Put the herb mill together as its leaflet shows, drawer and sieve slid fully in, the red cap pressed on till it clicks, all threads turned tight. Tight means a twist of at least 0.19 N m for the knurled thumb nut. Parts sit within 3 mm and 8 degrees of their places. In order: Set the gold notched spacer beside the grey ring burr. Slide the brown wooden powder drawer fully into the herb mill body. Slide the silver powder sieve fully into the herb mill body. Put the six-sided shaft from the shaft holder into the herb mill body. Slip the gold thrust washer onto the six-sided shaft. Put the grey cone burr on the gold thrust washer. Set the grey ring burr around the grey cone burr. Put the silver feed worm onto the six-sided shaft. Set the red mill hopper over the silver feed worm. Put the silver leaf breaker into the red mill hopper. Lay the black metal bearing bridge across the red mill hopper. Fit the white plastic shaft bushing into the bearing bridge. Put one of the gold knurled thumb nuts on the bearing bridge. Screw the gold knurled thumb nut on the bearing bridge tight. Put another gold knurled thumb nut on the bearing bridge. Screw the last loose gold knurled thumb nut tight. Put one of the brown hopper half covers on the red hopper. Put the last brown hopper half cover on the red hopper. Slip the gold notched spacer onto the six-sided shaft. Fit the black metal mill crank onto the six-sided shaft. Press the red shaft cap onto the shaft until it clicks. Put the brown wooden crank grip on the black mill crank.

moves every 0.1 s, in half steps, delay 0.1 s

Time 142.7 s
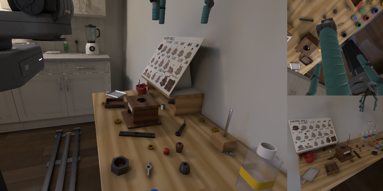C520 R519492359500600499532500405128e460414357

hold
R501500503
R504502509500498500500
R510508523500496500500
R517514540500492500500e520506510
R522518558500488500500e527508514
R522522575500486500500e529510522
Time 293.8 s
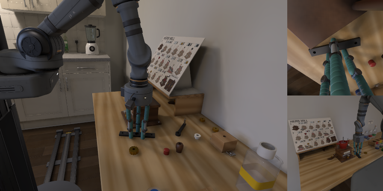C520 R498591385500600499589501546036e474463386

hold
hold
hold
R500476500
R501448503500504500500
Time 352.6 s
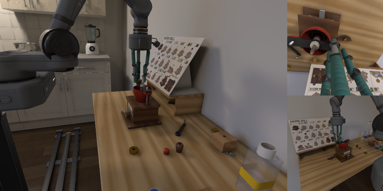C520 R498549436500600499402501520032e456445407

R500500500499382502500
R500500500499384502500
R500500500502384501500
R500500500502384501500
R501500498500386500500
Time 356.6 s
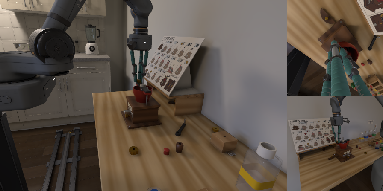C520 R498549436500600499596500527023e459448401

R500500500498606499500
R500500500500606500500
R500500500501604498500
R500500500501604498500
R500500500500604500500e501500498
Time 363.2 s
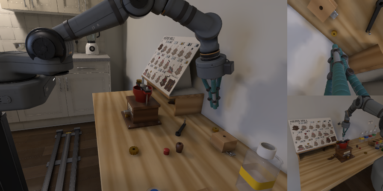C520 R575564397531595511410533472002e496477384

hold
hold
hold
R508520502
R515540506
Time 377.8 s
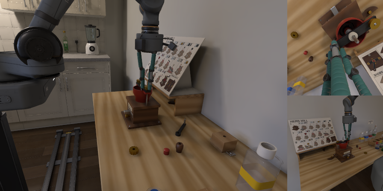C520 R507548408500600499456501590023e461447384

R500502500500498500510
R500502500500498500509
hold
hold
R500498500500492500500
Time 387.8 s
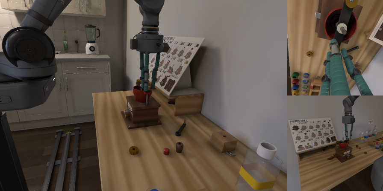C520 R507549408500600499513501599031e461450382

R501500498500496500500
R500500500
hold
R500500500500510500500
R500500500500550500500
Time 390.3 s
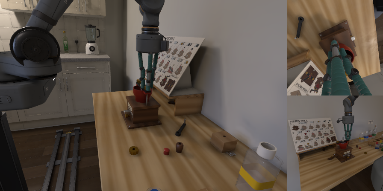C520 R507549408500600499414500449023e461448383

R500502500500618500500
R500502500500622500500
R500502500500620500500
R500502500500620500500
R500502500500612500500
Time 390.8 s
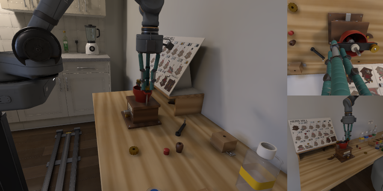C520 R507549408500600500416501555023e461448384

R500502500500570500500
hold
hold
R500500500500502500500
hold
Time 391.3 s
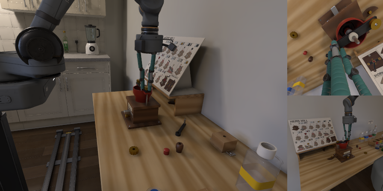C520 R507549408501600500455501590023e460447384

hold
R500500500500500500510
R500500500500500500509
hold
hold
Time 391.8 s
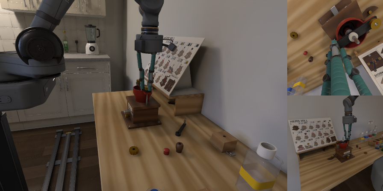C520 R507549408501600500456501590028e460447384

R500500500500492500500
R500500500500450500500
R500500500500406500500e502508492
R500500500500386500500
R501500498500382500500
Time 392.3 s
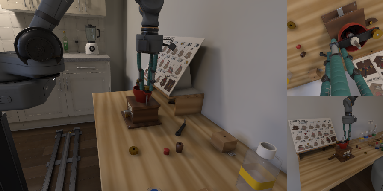C520 R507549408501600500427501569032e461448383

R502500501500380500500
R501500503500380500500
R500500500500382500500
R498500499500382500500
R500500500500382500500
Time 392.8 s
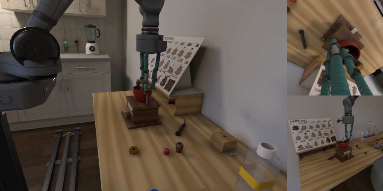C520 R507549408500600500406500465032e461448383

R500500500500382500500
R500502500500382500500
R500502500500382500500
R500500500500382500500
R500500500500382500500
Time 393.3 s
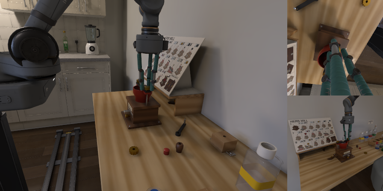C520 R507549408500600500491500400032e461449383

R500500500500380500500
R500500500500382500500
R500500500500382500500e497506492
R500500500498380499500
R499500497498380499500
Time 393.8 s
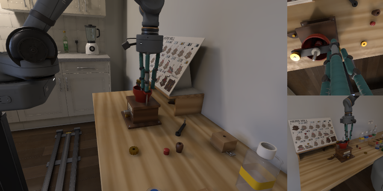C520 R507549408500600500585500447032e461449382

R499500502500382500500
R501500503500382500500
R500500500500382500500
R501500498500382500500
R501500498500382500500
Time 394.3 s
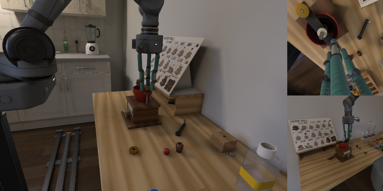C520 R507549408500600500584500553032e461450381

R500500500498380499500
R500500500498390499481
R499500502500432500500
R500500500500476500500
hold
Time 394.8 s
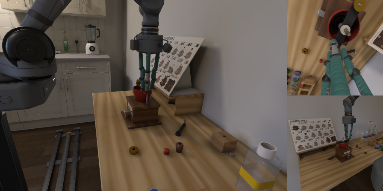C520 R507549408500600500504500600027e461450381

R500500500500500500500
hold
R500500500500508500500
R500500500500550500500
R500500500500596500500
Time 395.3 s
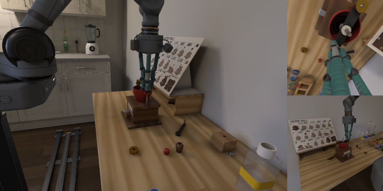C520 R507549408500600500504500600023e461450382

R500500500500616500500e499504497
R500500500500618500500
R500500500502620501500
R500500500502622501500
R500500500502622501500
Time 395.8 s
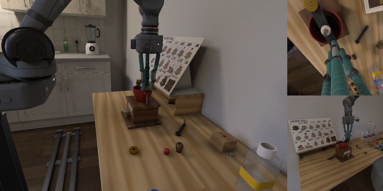C520 R507549408500600499586500551023e461450382

R500500500502620501500
R500500500502620501500
R500500500500620500500
R500500500500620500500
R500500500500620500500e499502497
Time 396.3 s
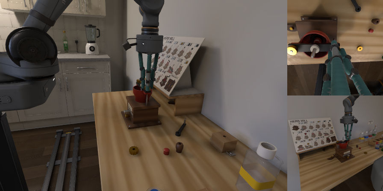C520 R507549408500600499583499444023e461449382

R500500500502620501500
R500500500503622499500
R500500500500624500500
R500500500500622500500
R500500500500620500500
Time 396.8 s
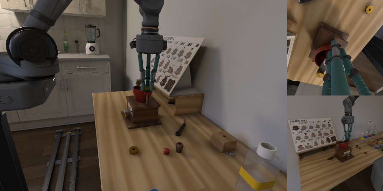C520 R507549408500600499486500401023e461449382

R500500500500622500500
R500500500500622500500e501502498
R500500500500622500500
R500500500502622501500
R500500500500622500500
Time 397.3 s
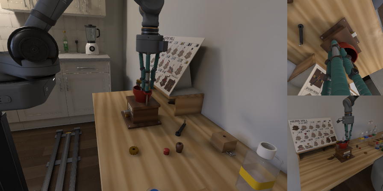C520 R507549408500600499405500468023e461449383

R500500500500622500500
R500500500500622500500
R500500500500624500500
R500500500500616500500
R500500500500574500500
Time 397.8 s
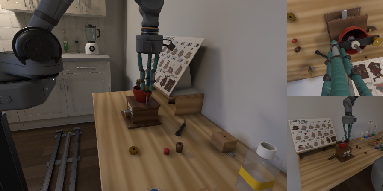C520 R507549408500600500429501571023e461447384

hold
hold
hold
R500500500500504500510
R500500500500504500508
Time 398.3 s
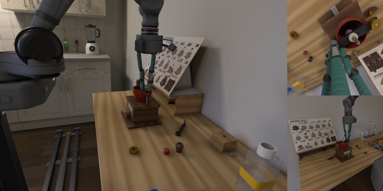C520 R507549408501600499455501589024e461447384

hold
hold
R500500500500474500500
R500500500500428500500
R500500500500396500500
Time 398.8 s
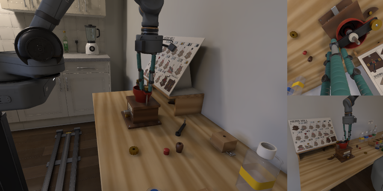C520 R507549408501600499449501586032e461447384

R500500500500388500500e502508492
R500500500500386500500
R501500498500386500500
R502500501500386500500
R501500503500386500500
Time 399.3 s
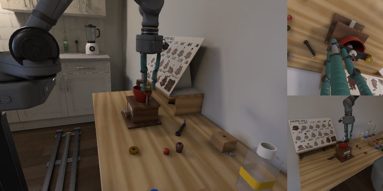C520 R507549408500600499400500501032e461448383

R500500500500386500500
R499500497500386500500
R498500499500384500500
R499500502500384500500
R500500500500386500500
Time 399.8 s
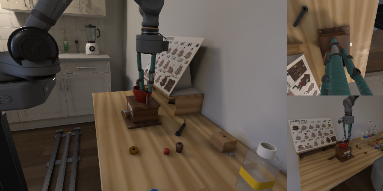C520 R507549408500600500452500412032e461449382

R500500500500386500500
R500500500500386500500
R500500500500386500500
R500500500500386500500e499508493
R500500500498386499500
